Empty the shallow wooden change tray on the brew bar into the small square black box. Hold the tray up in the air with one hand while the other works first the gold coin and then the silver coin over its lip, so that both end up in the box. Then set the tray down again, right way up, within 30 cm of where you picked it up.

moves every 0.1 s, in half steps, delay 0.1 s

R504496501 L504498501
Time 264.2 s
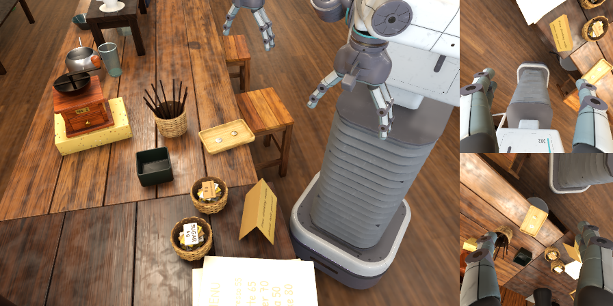C546 R510612474500600500581500441126t500425646i512574647m488574647e540552564 L554605378500600500419500559126t500575645i512426647m488426647e642568350

Le504482506
Le512458513
Le515442521
Le514442525
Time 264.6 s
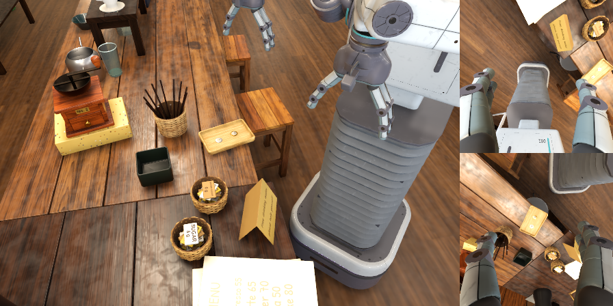C546 R510612474500600500581500441126t500425646i512574647m488574647e540552564 L554605378500600500419500559126t500575645i512426647m488426647e643564352

Le512444529
R503498499 Le511444532
Le509444536
Le506448539
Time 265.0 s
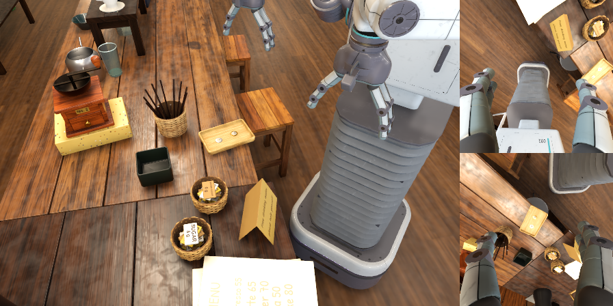C546 R510612474500600500581500441126t500425646i512574647m488574647e540552564 L555605378500600500419500559126t500575645i512426647m488426647e647551358

Le504450543
Rt500502500i500498500m500498500 Lt500498500i500502500m500502500e502454542
R499498497500492500500t500508500i500493500m500493500 L501500509505506504500t500492500i500508500m500508500
R494502493500482500500t500512500i500488500m500488500 L498508521511512509500t500488500i500512500m500512500
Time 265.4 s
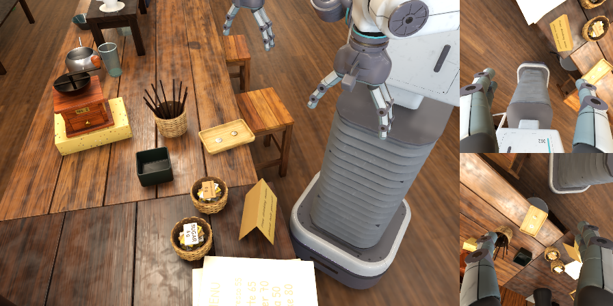C546 R509612474500600500581500441126t500426646i512572647m488572647e540552564 L554605378500600500420500560126t500574646i512427647m488427647e648540367

R484508485500470500500t500511500i500489500m500489500 L494520532524518516500t500489500i500511500m500511500
R476510480499456502500t500508499i500489499m500489499 L490526546532522522500t500491500i500511500m500511500
R471512475499446502500t500506500i500489500m500489500 L488534558539524526500t500493500i500511500m500511500
R469514475500440500500t500505500i500489500m500489500 L486540568544526531500t500495500i500511500m500511500
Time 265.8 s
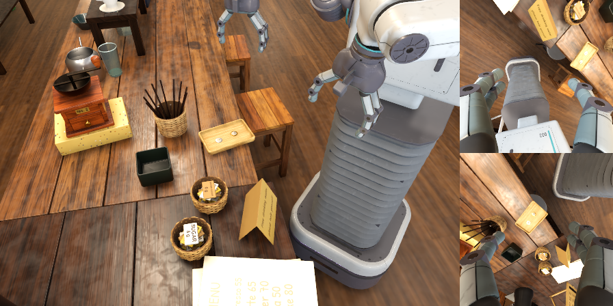C546 R505615471500600500594500465101t500440646i512558647m488558647e532555562 L552610386489597520430478568102t500560646i512442647m488442647e651545360

R467516474500438500500t500506500i500488500m500488500 L485542569547522532500t500495500i500511500m500511500
R466516471499438502500t500507500i500489500m500489500 L485544569547514532500t500494500i500511500m500511500e513594447
R466516471499436502500t500508500i500496500m500496500 L485548569547508532500t500492500i500511500m500511500
R466516473500436500500t500509500i500495500m500495500 L485548569546504531500t500491500i500512500m500512500
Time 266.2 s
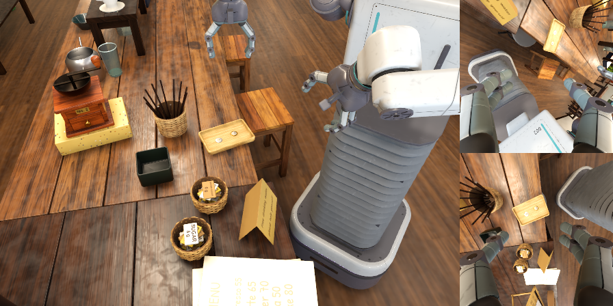C546 R497619464500600500599500511081t500447646i512544647m488544647e520562557 L547619403473580554449441563082t500554646i512455647m488455647e654563348

R466514473500436500500t500509500 L486548568543496528500t500491500i500512500m500512500
R468516472499436502500t500499500i500498500m500498500 L487550570542490525500t500491500i500512500m500512500
R468514472499438502500t500507499i500491499m500491499 L486550568538486524500t500491500i500510500m500510500
R467514474499436502500t500501500i500499500m500499500 L486552568535480521500t500491500i500506500m500506500
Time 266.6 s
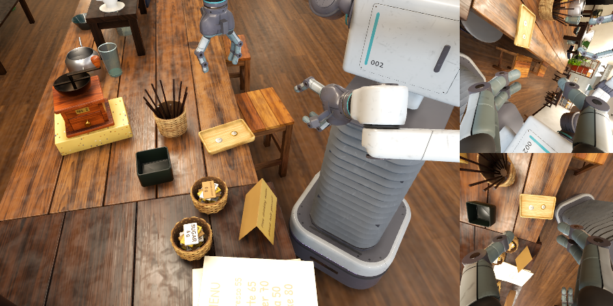C546 R489623458501600500583500556071t500453646i512542647m488542647e509571551 L543630418457553573462416538057t500543646i512469647m488469647e656588340

R467516474499436502500t500504500 L487556570532474517500t500489500i500504500m500504500
R467516474500436500500 L487554570528470516500t500488500
R467516474500436500500 L486554568523468512500t500494499i500506499m500506499
R466516473499436502500 L486556568519464506500i500501500m500501500
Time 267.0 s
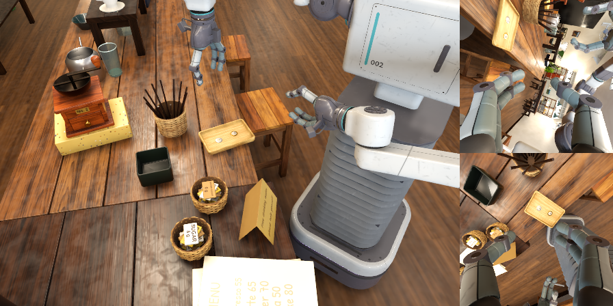C546 R481627452501600500547499588066t500457646i512540647m488540647e502577544 L539642433438529572468406511040t500530646i512474647m488474647e656613341

R466514471499436502500 L484556567514462502500t500498500
R466514471499434502500 L481556568510460497500t500498500i500498500m500498500e446544532
R466516473498436499500 L480556565503460493500
R466516473498438499500 L482558562498460488500
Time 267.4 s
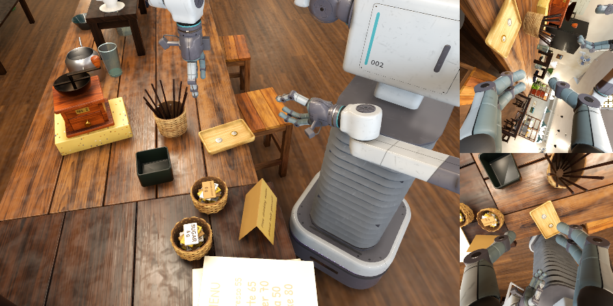C546 R473631446500600501500499600066t500457646i512540647m488540647e500570537 L534654447420524555467406493036t500528646i512475647m488475647e649627347

R467514474499438502500 L477558558493462484500
R468514472499434502500 L475562557487462480500
R468514472497436501500 L473560552482464475500
R468514472497438501500 L472560549479466472500
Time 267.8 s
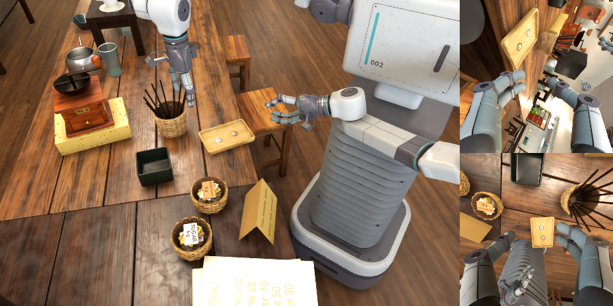C546 R464635440500600501454500589066t500457646i512540647m488540647e498567528 L529668459412537529458410489037t500528645i512474647m488474647e628628359

R469512475499442502500 L468558541475472471500
R472512478500446500500 L468552530475478471500e437512587
R480508481500456500500 L471538518479484477500e465530570
R486506486499468502500 L477526510484488481500e482534555
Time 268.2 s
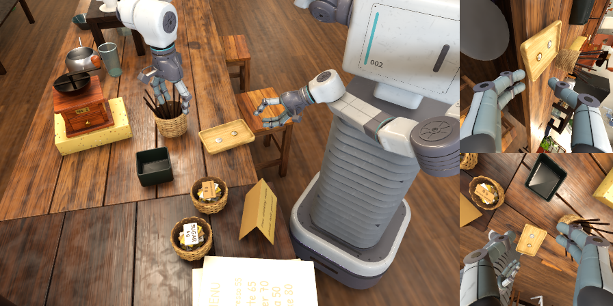C546 R457639434501600501422500562066t500457646i512540647m488540647e496565520 L521681467418558504442419494037t500528645i512474647m488474647e610628378

R493500491499480502500 L483514504490492487500e491528537
R497498497500490500500 L493506501494496493500e500520522
L497500501
hold
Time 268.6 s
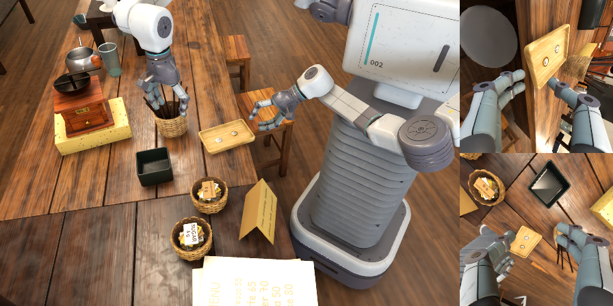C546 R455640432500600501414500551066t500457646i512540647m488540647e495566517 L518685467424564496436424497037t500528645i512474647m488474647e608635386

hold
hold
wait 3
R506494502 L504496500
R506492502
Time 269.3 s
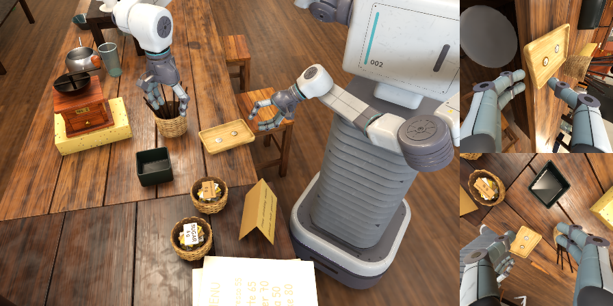C546 R455639432500600501414500551066t500457646i512540647m488540647e495565516 L518685467424564496436423497037t500528645i512474647m488474647e608635387

hold
R504496500
L502496501
hold
R504496501500498500500 L498502499e503512503
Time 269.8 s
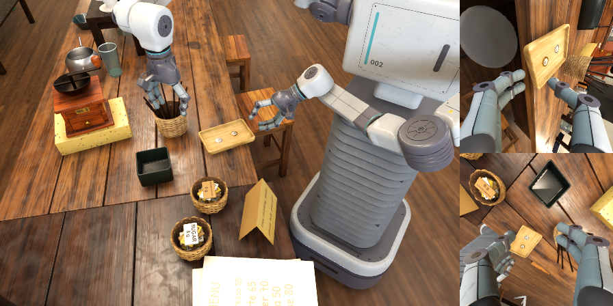C546 R456639432500600501414500551066t500457646i512540647m488540647e495565517 L518685467424564496436423497037t500528645i512474647m488474647e608635387

R504496501500496500500 L491514496e511532509
R502496501499492502500 L484524496e511534515
R503496499497486501500 L479528498e509530521
R504496500498484499500 L480530501e512534524
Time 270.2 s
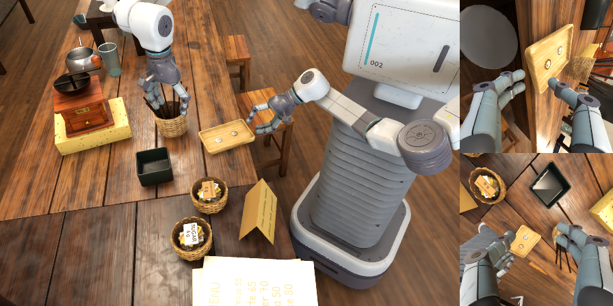C546 R455639432500600500412500547066t500457646i512540647m488540647e495566517 L515689467424564496436424497037t500528645i512474647m488474647e610640388

R504498501500482500500 L485530500e513534522
R502498501502480501500 L494522500499500502500t500498500i500502500m500502500e509522515
R503498499500480500500 L502514501500500504500t500495499i500504499m500504499e505512509
R503496499500480500500 L507508499500498506500t500499500i500501500m500501500e507512505
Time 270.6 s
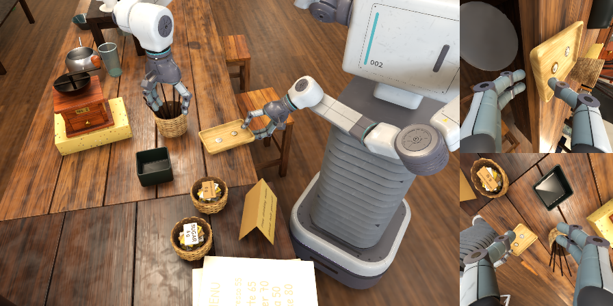C546 R455639432500600500406500534066t500457646i512540647m488540647e495566517 L512695467423564496436423497035t500527645i512475647m488475647e612646392

R502496501500480500500 L512502498498494510500t500495499i500504499m500504499e513520505
R503496499500480500500 L514498497499494513500t500491498i500507499m500507499e516522504
R503496499500480500500 L517496494499494513500t500485495i500511497m500511497e515518500
R504496500500480500500 L521496491499494513500t500486495i500511497m500511497
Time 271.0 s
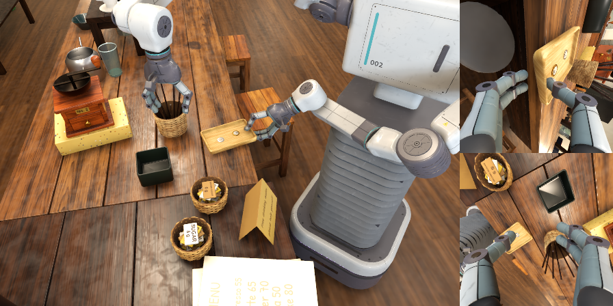C546 R455639432500600500402500519066t500457646i512540647m488540647e494567517 L514696466419558493442418495023t500520644i512480646m488480646e615650393

R504496500500482500500 L522496494499494513500t500490496
R502496501499484502500 L522498494497494512500t500496500i500504500m500504500
R502496501499488502500 L519498495498494510500t500501502i500500501m500500501e518518503
R504496501500492500500 L515498495499496508500e518520503
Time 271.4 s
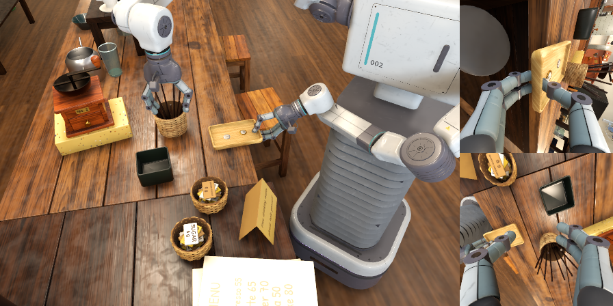C546 R455639432500600500400500506066t500457646i512540647m488540647e494567517 L518695464414550489450414494006t500511642i512488644m488488644e618652392

L512496496500496506500t500500501
R503498499500498500500 L508498497499498504500t500500501i500500501m500500501
Lt500501501i500499501m500499501
L502496501499500502500t500502501
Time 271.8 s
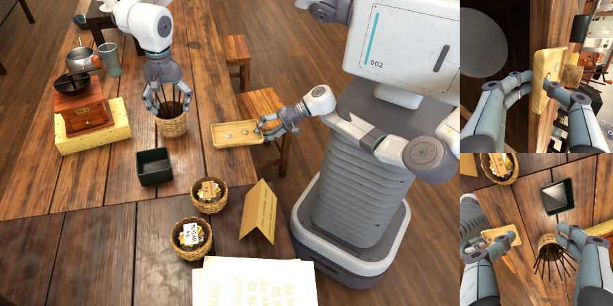C546 R455639431500600500400500503066t500457646i512540647m488540647e494567517 L519695463413547486453412493009t500513644i512487645m488487645e621655392

R504496501 Lt500506502i500495502m500495502
hold
Lt500504501i500496501m500496501
Lt500501500
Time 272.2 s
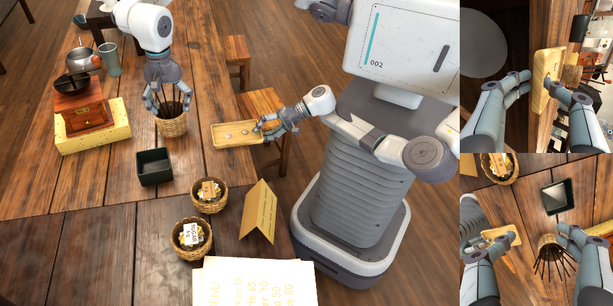C546 R455639432500600500400500503066t500457646i512540647m488540647e494567517 L519695464413547486454412493019t500519646i512483647m488483647e621655392

Lt500499500i500501500m500501500
L501498503500500504500t500497499i500502499m500502499
L500498504499502508500t500499500i500501500m500501500e508512507
L498498506498502510500t500495500i500505500m500505500
L499498504499500508500
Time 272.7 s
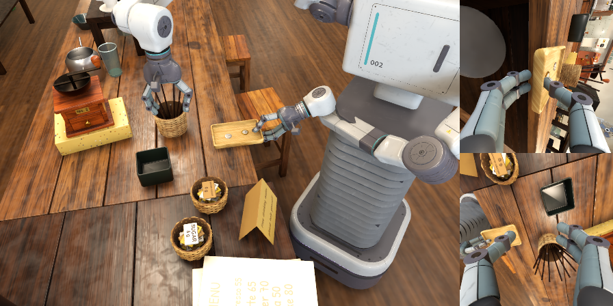C546 R455639432500600500400500503066t500457646i512540647m488540647e494567517 L519695464411544487456410494016t500517645i512484646m488484646e622656393

Lt500495500i500505500m500505500
L502496501t500495500i500505500m500505500
Lt500495500i500505500m500505500
Lt500501500i500505500m500505500
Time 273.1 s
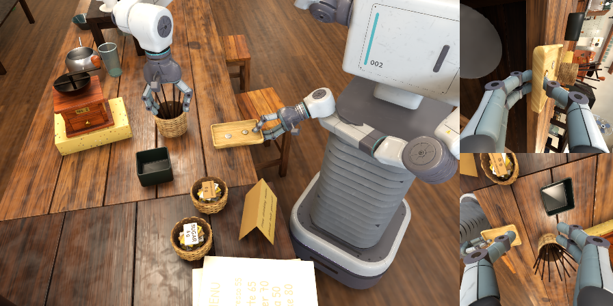C546 R455639432500600500400500503066t500457646i512540647m488540647e494567517 L519695465410541487459409494006t500512645i512489647m488489647e622657394

Lt500494497i500505498m500505498
Lt500484492i500512494m500512494
Lt500475486i500517491m500517491
Li500517491m500517491
Lt500477487i500518491m500518491
R503496499 L503492499
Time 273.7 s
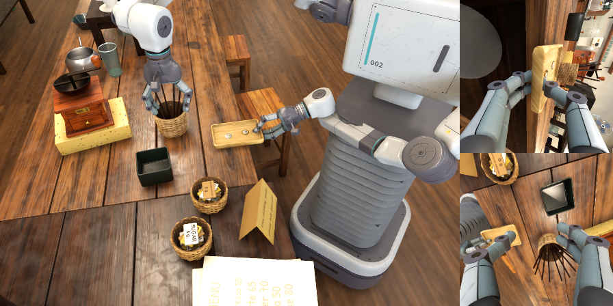C546 R455639432500600500400500503066t500457646i512540647m488540647e494567517 L519695465410541487459409494001t500509644i512491646m488491646e622657394

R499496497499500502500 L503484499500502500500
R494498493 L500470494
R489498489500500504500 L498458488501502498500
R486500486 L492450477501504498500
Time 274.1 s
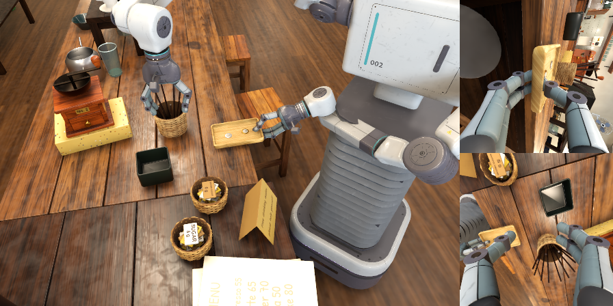C546 R454639431500600500400500503066t500457646i512540647m488540647e494567516 L518692464410541487459409494001t500509644i512491646m488491646e622656392

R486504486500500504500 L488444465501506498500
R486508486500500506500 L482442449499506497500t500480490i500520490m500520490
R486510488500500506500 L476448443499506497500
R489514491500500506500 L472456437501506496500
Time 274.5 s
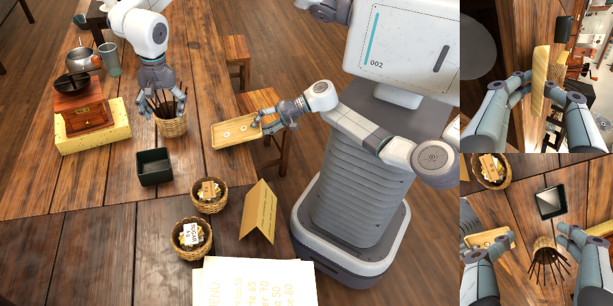C546 R450641428496600500400496503066t500457646i512540647m488540647e494566511 L515681457410543491457410496000t500508644i512491647m488491647e621651384

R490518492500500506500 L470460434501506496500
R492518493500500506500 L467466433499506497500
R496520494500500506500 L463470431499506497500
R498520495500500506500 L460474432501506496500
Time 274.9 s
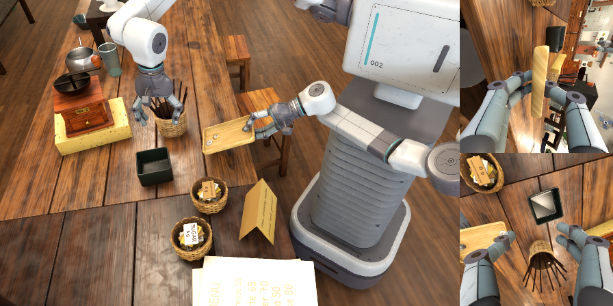C546 R447645425492600500400492503066t500457646i512540647m488540647e493566508 L508673442411546495454411498000t500508644i512491647m488491647e622643374

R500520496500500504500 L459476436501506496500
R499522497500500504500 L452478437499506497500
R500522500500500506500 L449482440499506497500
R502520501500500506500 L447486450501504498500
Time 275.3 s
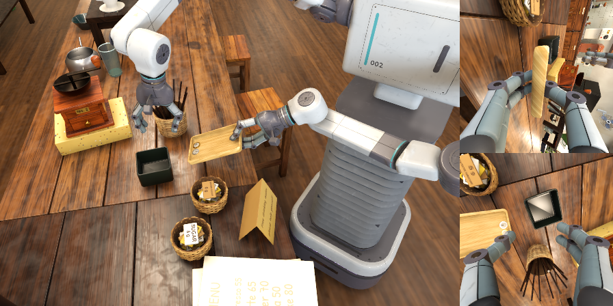C546 R446651424488599500401488503066t500457646i512540647m488540647e492567506 L498669428413549499451413500000t500508644i512491647m488491647e622635368

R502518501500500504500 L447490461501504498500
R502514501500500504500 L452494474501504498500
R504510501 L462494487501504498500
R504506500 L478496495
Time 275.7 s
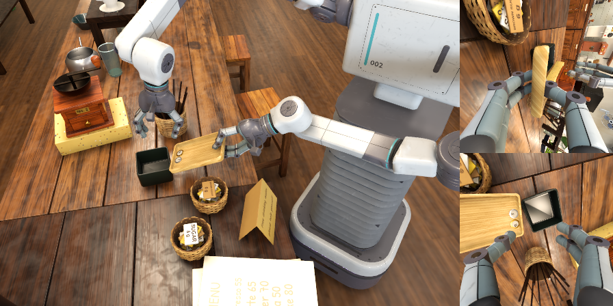C546 R446656424484599501401484503066t500457646i512540647m488540647e492568506 L486668419414551502449414501000t500508644i512491647m488491647e618629368

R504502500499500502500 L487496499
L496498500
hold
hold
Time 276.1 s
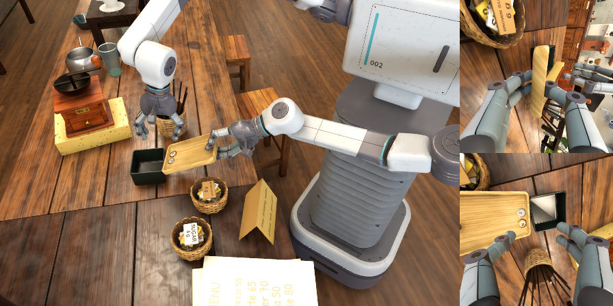C546 R446657424483599500401483503066t500457646i512540647m488540647e492568505 L482668419414552503448414501000t500508644i512491647m488491647e615627370

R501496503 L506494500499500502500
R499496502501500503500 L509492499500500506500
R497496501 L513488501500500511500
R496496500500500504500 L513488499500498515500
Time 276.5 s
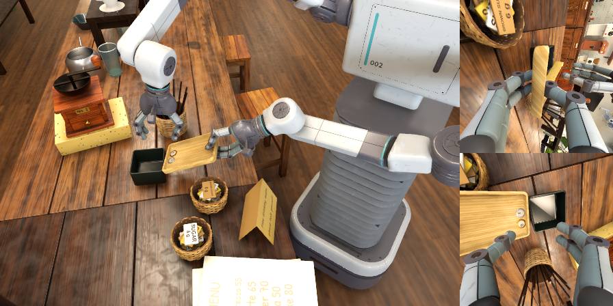C546 R445657424483599501402483503066t500457646i512540647m488540647e492568505 L482667419413550503450413501000t500508644i512491647m488491647e616628370

R493496501500500504500 L505488498500498517500
R491494501500500504500 L494492498501498518500
R488494502500500504500 L488496497501498520500
R491496501500500506500 L485502500501498520500
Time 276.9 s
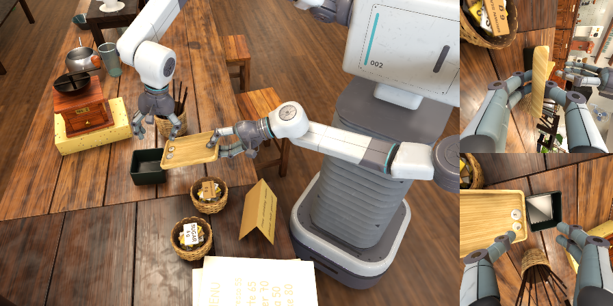C546 R443657424480598501402480503066t500457646i512540647m488540647e492567505 L482665418408540502460408500000t500508644i512491647m488491647e619635371

R493496501500500506500 L482500501501498520500
R495494502500500504500 L485502500499498519500
R496492500 L489504500500498515500
R498492499501500503500 L493502501500500511500t500481490i500520489m500521489
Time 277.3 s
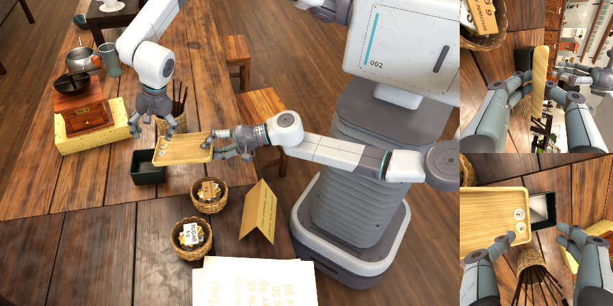C546 R441657424476597501403476503066t500457646i512540647m488540647e492567504 L478666418404527501473404500000t500508644i512491647m488491647e621645378

L496498500501500509500
R502496501499500502500
R504496501
L502496501499500502500
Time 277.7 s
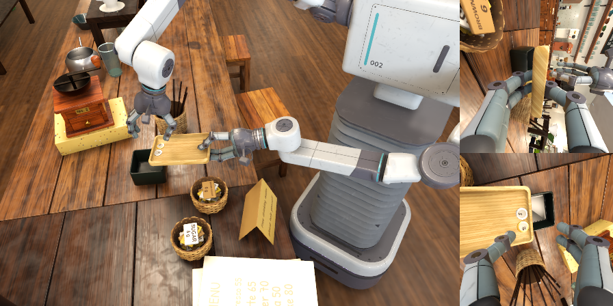C546 R440656424475597501403475503066t500457646i512540647m488540647e492566504 L476667418402522500478402499000t500508644i512491646m488491646e621650382

hold
hold
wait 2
L504494501
hold
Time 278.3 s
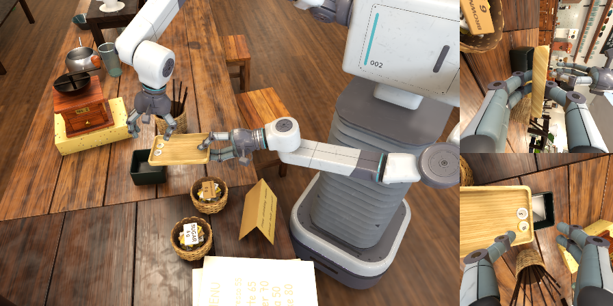C546 R440656424475597501403475503066t500457646i512540647m488540647e492566504 L476667418402521500479402500000t500508644i512491646m488491646e621650382

L504494501
hold
hold
hold
R504506501
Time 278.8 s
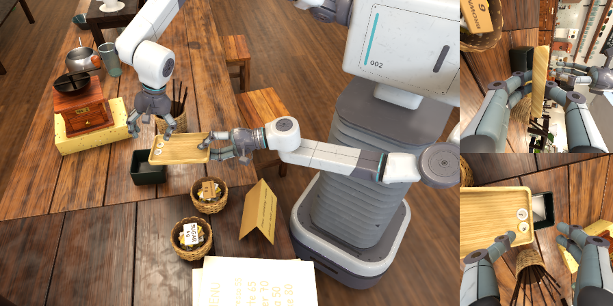C546 R440656424475597501403475503066t500457646i512540647m488540647e492566504 L476667418402521500479402500000t500508644i512491646m488491646e621650382

R504516501498502499500
R501522503
R499524502
R499524502500500496500
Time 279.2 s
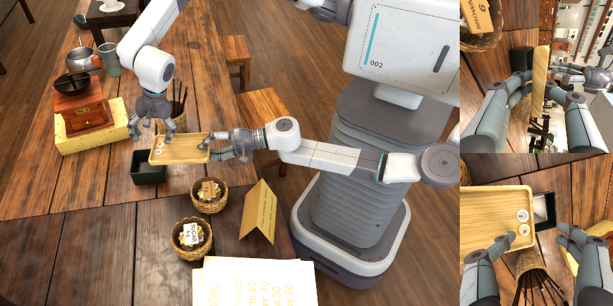C546 R440661424476597501403476504066t500457646i512540647m488540647e492568504 L476667418402521500479402500000t500508644i512491646m488491646e621650382

R498518499499500491500
R496516500500500489500 L504494500
R497516503500500489500t500501500
R497514503499500491500 Lt500482491i500521489m500522488
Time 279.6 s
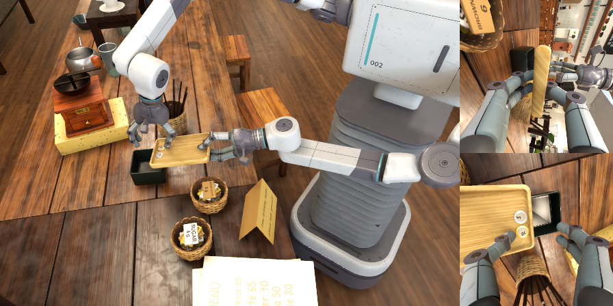C546 R439665424483598500402483504066t500457646i512540647m488540647e491571501 L476667418402522500478402500000t500508644i512491646m488491647e621649382

R495512502499500491500
R495508502
R495502502
R497498501t500501500
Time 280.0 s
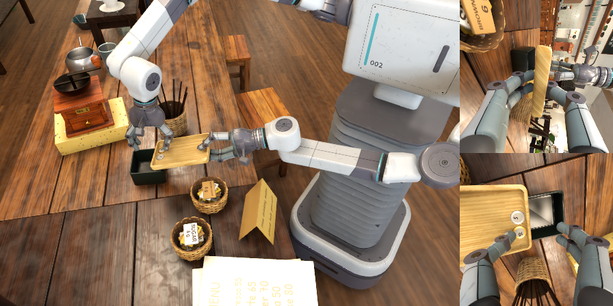C546 R437668424488599500401488504065t500458646i512540647m488540647e490574500 L476667418403523500477403500001t500508644i512491646m488490646e621649382

R499498502
R499496502
R499494502
R499494502
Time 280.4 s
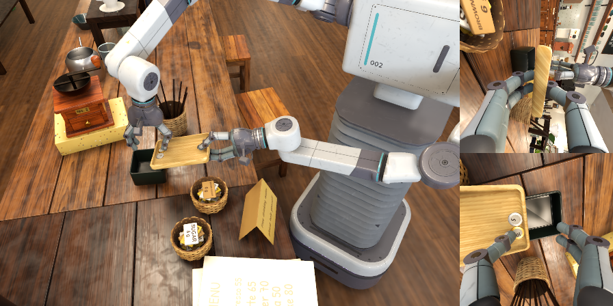C546 R436667424488599500401488504065t500458645i512540647m488540647e490574500 L476667418403522500478403500001t500508644i512491646m488490646e621649382

hold
hold
hold
R501502503499500504500
R499506504497500503500
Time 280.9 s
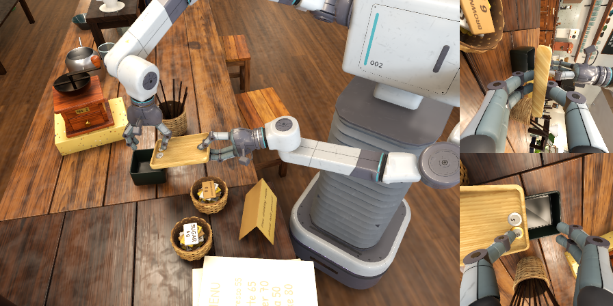C546 R436667424488599500401488504066t500457646i512540647m488540647e490574500 L476667418403522500478403500001t500508644i512491646m488491646e621649382

R497500503
R497492503
R497488503t500504500
R497488503t500505500
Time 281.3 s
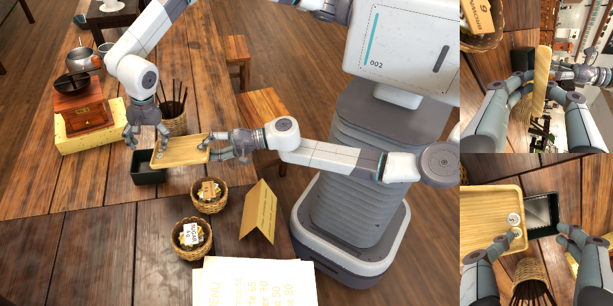C546 R435667424488599498401488505068t500455646i512540647m488540647e490575500 L476667418403522500478403500001t500508644i512491646m488491646e621649382

R495488502
R493488501t500507499
R490490503
R490490503t500509499
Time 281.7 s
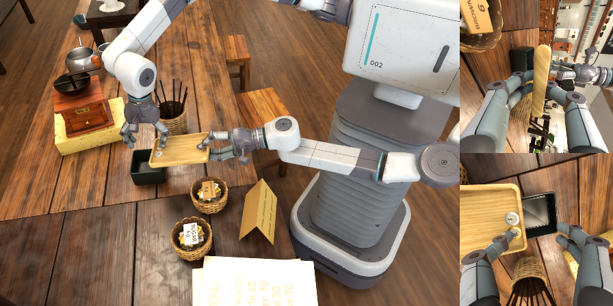C546 R434665424488599498401488505070t500454645i512540647m488540647e490574500 L476667418402522500478402500000t500509645i512491646m488491646e621649382

R488492502t500510500
R488492502t500512500
R488492504t500514500 L508496501
R490494504t500516500
